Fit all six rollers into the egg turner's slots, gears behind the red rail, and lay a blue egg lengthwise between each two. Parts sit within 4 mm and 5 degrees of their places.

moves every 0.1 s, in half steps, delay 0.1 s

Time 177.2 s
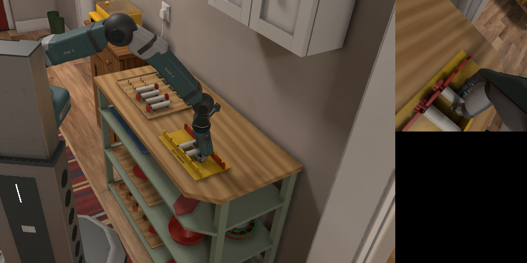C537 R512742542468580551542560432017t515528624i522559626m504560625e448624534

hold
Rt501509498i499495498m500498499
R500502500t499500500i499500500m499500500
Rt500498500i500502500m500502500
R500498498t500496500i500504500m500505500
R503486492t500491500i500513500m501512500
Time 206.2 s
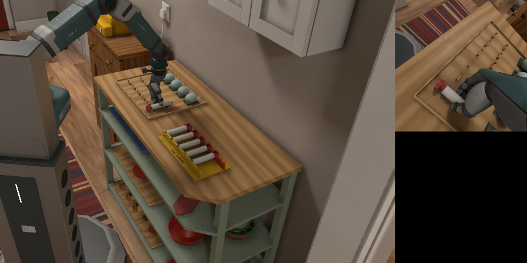C537 R469741623532580449458560568016t515531624i521562625m504562625e424620588

R503460496500504500500i499487496
R516442474500524500500
R532432450500548500500
R545446432500564500500
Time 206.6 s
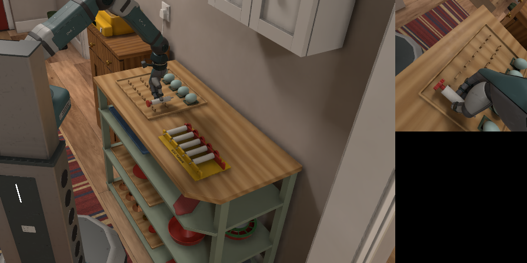C537 R472731619525580445467560573016t515530624i521561625m504562625e423612582

R550472423500572500500
R553488419500576500500t501517494i500488496
R553494417500576502500
R553498417500576500500
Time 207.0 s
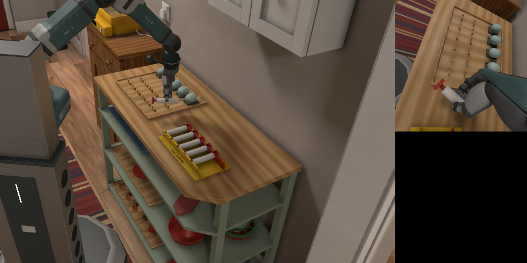C537 R482724599489580441515560578016t515530624i522561625m504562625e430610571

R551502417500576500500
R552502415500576500500
R552502415500576500500
R550502415500574500500
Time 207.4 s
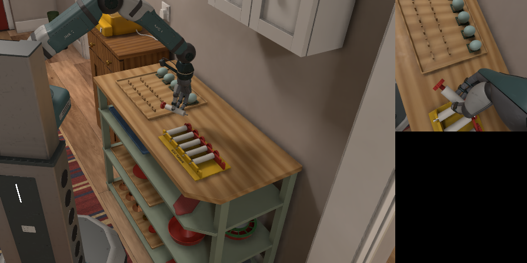C537 R492724581458580457556560557016t515530624i522561625m504562625e436612560

R550502413500574498500
R548502410500576498500
R548502410500576500500
R546502410500576500500
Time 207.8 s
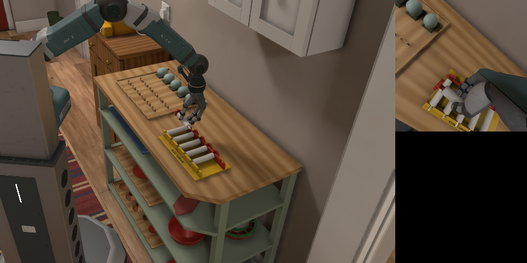C537 R502724563441580487578560517016t515530624i522561625m504562625e441614548

R546502410500574498500
R547502408500574500500
R545502408500574500500
R545504408500574498500
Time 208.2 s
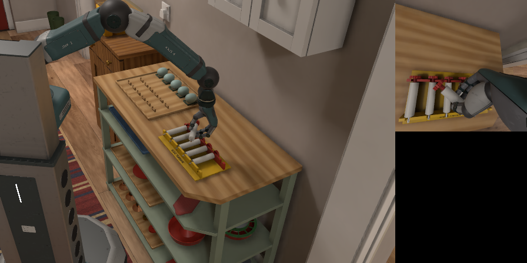C537 R513724544443580521575560473016t515530624i522561625m504562625e445618536

R542506409500574498500
R540512413500570500500
R536518423500562500500t502518494i498488496m501493497
R529528442500548498500
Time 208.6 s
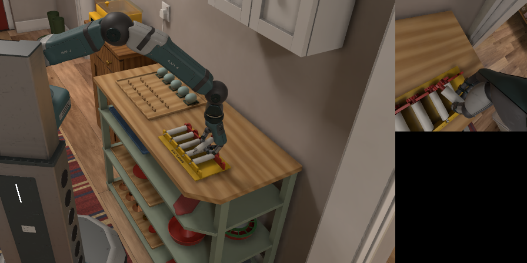C537 R521726528459580544554560442016t515530624i522561625m504562625e448625526

R518534460500532498500
R509530481500514500500
R503520494500504500500
hold
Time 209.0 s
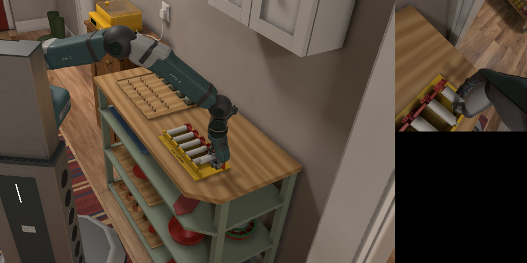C537 R525732521469580551542560432016t515530624i520561625m505562625e450630523

hold
hold
R500510502500498498500
R498520502
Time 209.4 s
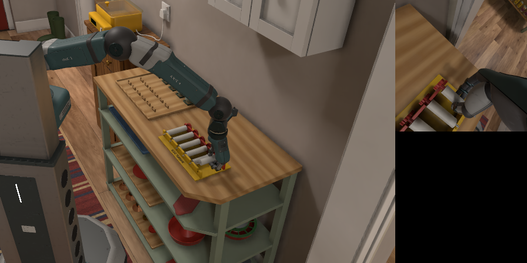C537 R525733521469580551542560432016t515530624i520561625m505562625e450630523

R498528502500498498500
R500532502
R500532500
R500526500500500500500
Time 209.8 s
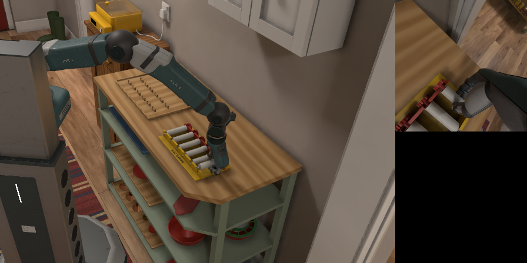C537 R525739522469580551543559432016t515530624i520561625m505562625e451634523

R500518500
R498512502
hold
hold
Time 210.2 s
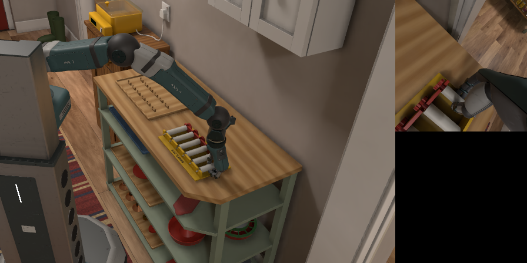C537 R525741521469580551543559432016t515531624i520562625m505562625e451635523

R500502500t501513497i500490497m500494498
Rt500504499i500497499m500498499
R500500500t500499500i500501500m500501500
R500496500t500497500i500503500m500503500
R503484494t500495500i500505500m500505500
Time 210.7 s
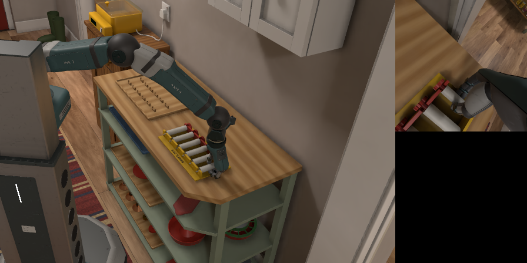C537 R525740521469580551543560432021t515528624i521564626m504564625e451635523

R508466489500502500500t500483500i500518500m500516500
R507432497500500498500t500473500i500528499m500525500
R499406518499492496500t500468500i500534499m500531500
R488420565497474491500i500523500m500524500
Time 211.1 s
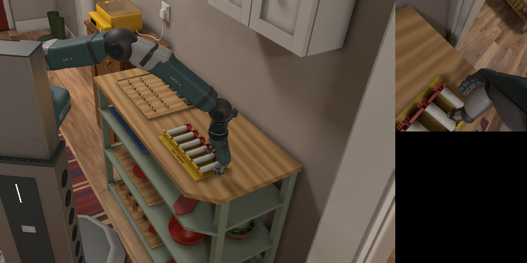C537 R526727522470581550545559433072t515503625i521592626m504588626e448626524

R481452610496458485500t500487499m500515500
R477478634497452481500t500496499m500506499
R475490636497450481500
R473496637497448479500
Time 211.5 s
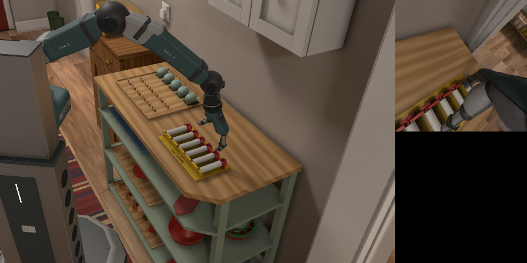C537 R520720551465587535576548456096t515491624i521601626m504603625e442613537

R474500640497448479500
R474502642497450479500
R472502639497450479500
R472500641497450477500
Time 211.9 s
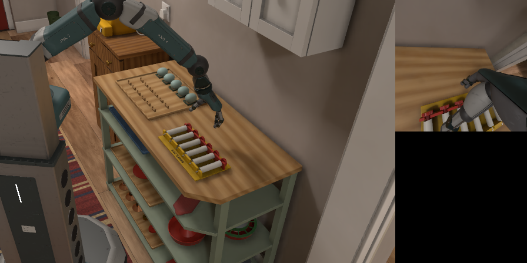C537 R516720576468593521592535484096t515491624i521601626m504603625e437609551

R472500641497450477500
R470502641497452477500
R470502641499452478500
R471504639499454478500
